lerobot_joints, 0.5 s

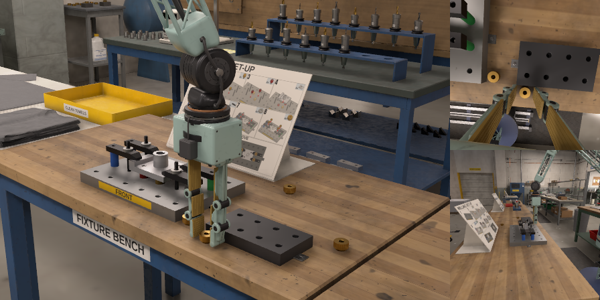R joints 21 44 111 0 25 -18, 702 -264 878, 0 0 -100, -5 -100 0, 48. Torso joints 159. Camera -124 -1056 1436, 70 63 -32, 67 -74 1
{"j1.pos": 21.4, "j2.pos": 43.9, "j3.pos": 111.0, "j4.pos": -0.2, "j5.pos": 25.3, "j6.pos": -18.5, "grip.pos": 27, "t1.pos": 158.7}

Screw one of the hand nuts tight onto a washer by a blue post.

{"j1.pos": 21.4, "j2.pos": 43.9, "j3.pos": 111.0, "j4.pos": -0.2, "j5.pos": 25.3, "j6.pos": -18.4, "grip.pos": 0, "t1.pos": 158.7}
